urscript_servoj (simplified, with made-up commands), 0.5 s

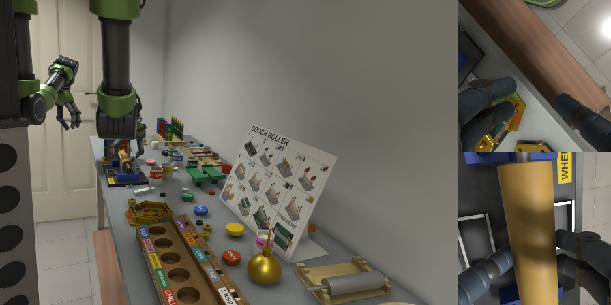R joints -49 12 88 -23 -95 -104, 384 125 71, -25 13 -96, -84 47 28, 30, tips 0 -24 144, 12 23 146, -12 23 146. L joints 39 -6 123 -18 -106 -125, 335 413 151, 6 -34 -94, -16 92 -35, 32, tips 0 25 145, 12 -24 147, -12 -24 147. Torso joints 761. Base. Camera -379 -850 456, 81 53 -26, 57 -82 10
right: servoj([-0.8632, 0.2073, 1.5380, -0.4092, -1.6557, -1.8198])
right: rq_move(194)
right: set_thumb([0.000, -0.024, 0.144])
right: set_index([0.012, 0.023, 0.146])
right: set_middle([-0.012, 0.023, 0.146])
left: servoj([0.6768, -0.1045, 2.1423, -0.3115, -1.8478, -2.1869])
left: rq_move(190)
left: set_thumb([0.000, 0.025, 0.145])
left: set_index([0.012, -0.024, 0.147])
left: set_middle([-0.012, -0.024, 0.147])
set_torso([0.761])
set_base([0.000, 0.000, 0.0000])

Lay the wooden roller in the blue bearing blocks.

right: servoj([-0.8592, 0.2029, 1.5387, -0.4088, -1.6505, -1.8218])
right: rq_move(225)
right: set_thumb([0.000, -0.005, 0.137])
right: set_index([0.012, 0.006, 0.141])
right: set_middle([-0.012, 0.006, 0.141])
left: rq_move(191)
left: set_thumb([0.000, 0.024, 0.145])
